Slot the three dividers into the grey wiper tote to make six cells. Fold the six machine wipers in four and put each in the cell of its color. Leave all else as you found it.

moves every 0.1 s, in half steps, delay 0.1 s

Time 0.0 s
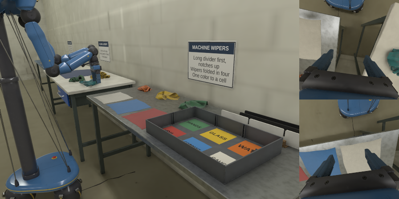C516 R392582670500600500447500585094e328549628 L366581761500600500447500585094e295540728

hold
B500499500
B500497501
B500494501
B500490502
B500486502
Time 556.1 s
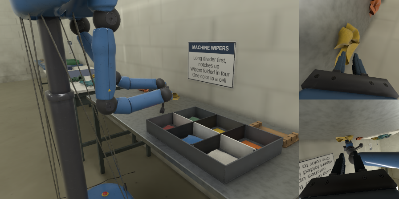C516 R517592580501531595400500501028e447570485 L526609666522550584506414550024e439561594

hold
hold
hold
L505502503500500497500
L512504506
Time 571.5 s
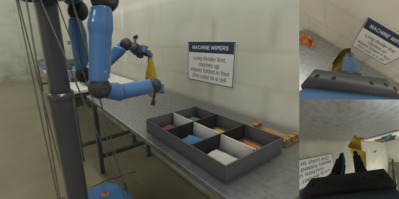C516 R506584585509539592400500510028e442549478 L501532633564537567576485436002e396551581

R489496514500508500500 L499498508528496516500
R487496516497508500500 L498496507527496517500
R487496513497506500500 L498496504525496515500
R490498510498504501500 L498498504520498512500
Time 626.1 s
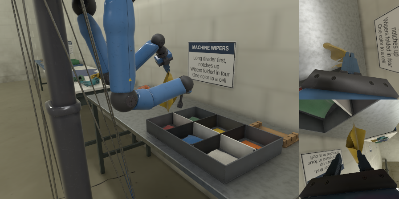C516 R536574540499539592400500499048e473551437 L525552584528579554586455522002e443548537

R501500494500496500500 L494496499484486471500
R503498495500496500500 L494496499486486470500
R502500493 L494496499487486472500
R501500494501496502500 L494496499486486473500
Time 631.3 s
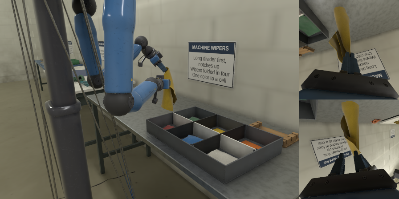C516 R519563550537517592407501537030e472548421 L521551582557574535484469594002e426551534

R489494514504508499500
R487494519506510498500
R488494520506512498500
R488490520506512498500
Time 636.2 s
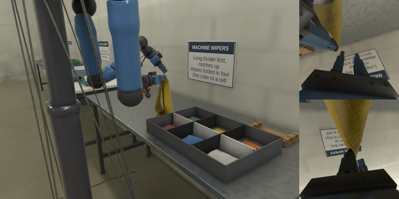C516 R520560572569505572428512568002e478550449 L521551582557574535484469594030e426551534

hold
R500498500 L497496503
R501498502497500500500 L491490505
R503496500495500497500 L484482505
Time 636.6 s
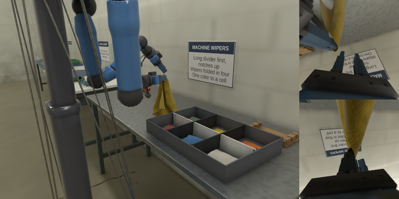C516 R520560572569506572428513568002e478550450 L520550583557574535484469594030e426551534

R504494499492498493500 L478476508
R504492499489498493500 L472472510
R504490499488498492500 L467470514
R506488501486496489500 L464474519500500497500
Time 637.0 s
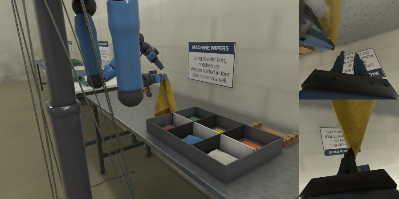C516 R521558572568507573428522566002e478550449 L514544585557574535484469594030e426551534

R507486502479494484500 L465484521499502496500
R505482503474492480500 L466496522498504494500
R504480505472492481500 L469502525498506494500
R504480505474494480500 L469506525499506493500
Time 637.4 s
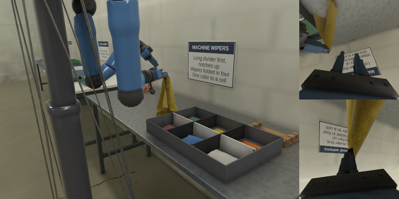C516 R522555572565512575429542556002e479550449 L506542590561572532486471594030e422551533

R504480505472494479500 L469508525498506491500
R505480503472494479500 L469508525497506493500
R505478503472492479500 L469510525498504494500
R505480503471492480500 L472510526499504493500
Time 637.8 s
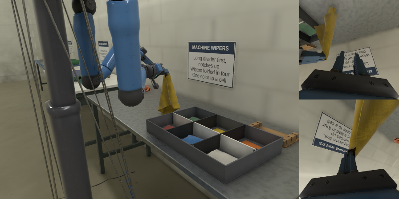C516 R523550573564518575434563541002e479550450 L499544596567569528488473596030e419551529

R505480503471494480500 L470508524498506491500
R504480505474494480500 L470508524497506493500
R504480505474492480500 L470512524498504494500
R504482505472492479500 L475514520498506494500
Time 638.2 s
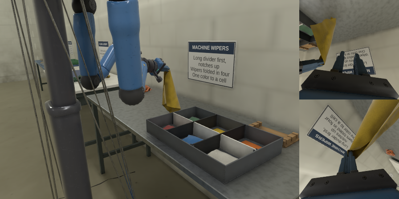C516 R524546574563524574443579523002e479550453 L493546601572565524491475596030e419551527

R504482505472494479500 L481516515495506494500
R501484504471494480500 L488520510494506492500
R499486506471492480500 L492524506494508492500
R501486507474492480500 L494524505493508495500
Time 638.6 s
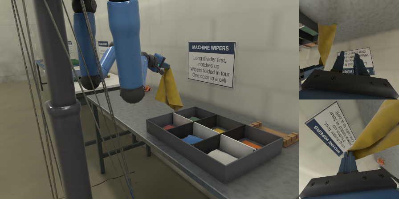C516 R525543575563530571456590501002e480549458 L490551604577562517495480598030e420551527

R501488507474494480500 L495524504493508495500
R501488507472494479500 L494524502492508493500
R501486507471492480500 L494526502492506493500
R499488506471492480500 L495526504492506493500
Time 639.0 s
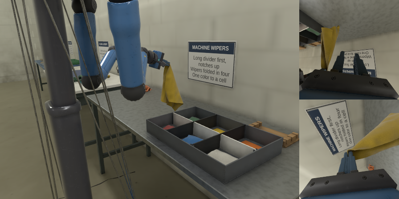C516 R525540577564535568471593479002e480548463 L489557604580559509500486599030e421551528

R499486506474494480500 L495526504494508492500
R499488506474494480500 L494524502495508494500
R501486507474492480500 L494524502493508495500
R502486506472492479500 L494526502492508493500
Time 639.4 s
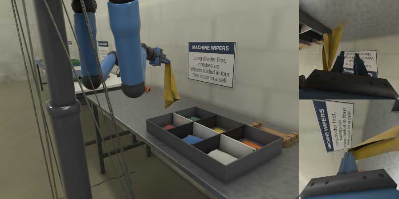C516 R525537578566539564487590459002e480546468 L488562605583555501505491599030e422551529

R502486506471494480500 L495526504492506493500
R501486504472494481500 L495524504492506493500
R499486506474494480500 L494524502492508493500
R499488506475494482500 L494522502493508495500
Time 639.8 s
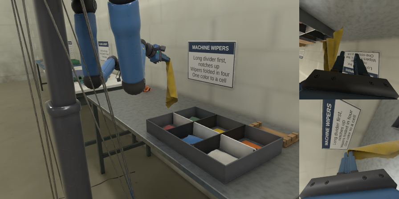C516 R525534580570542559503580440002e480544473 L486568606586550493510497599030e422551532

R501488504479494484500 L497518503496506495500
R501492502483496488500 L498516501496504495500
R500494503487496490500 L497512500
R500494503492498493500 L497506500497502500500
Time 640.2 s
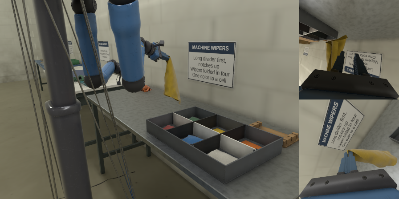C516 R525532581572542555513570430002e480543477 L486572606587547488514499599030e423551534

hold
hold
hold
hold
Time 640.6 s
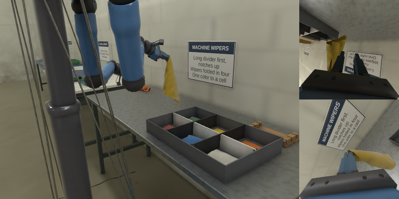C516 R525532581572542555513569429002e480543477 L486572606587547487514500599030e423551535

hold
hold
hold
hold
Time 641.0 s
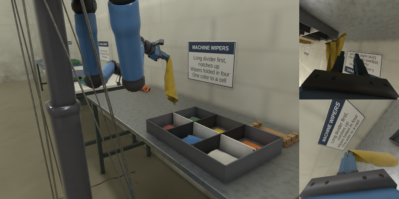C516 R525532581572542555513569429002e480543477 L486572606587547487514500599030e423551535

hold
hold
hold
R500500497
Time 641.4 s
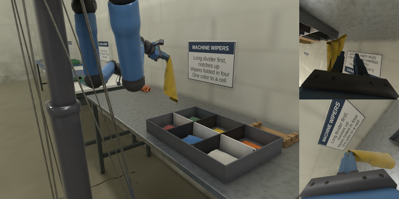C516 R525532581572542555513569429002e480543477 L486572606587547487514500599030e423551535

hold
hold
hold
hold
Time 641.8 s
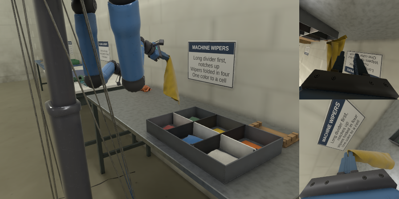C516 R525532580572542555513569429002e480543477 L486572606587547487514500599030e423551535

hold
hold
hold
hold
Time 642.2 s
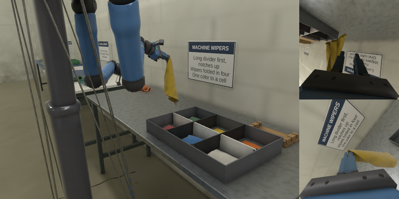C516 R525532581572542555513569429002e480543477 L486572606587547487514500599030e423551535

hold
hold
hold
hold
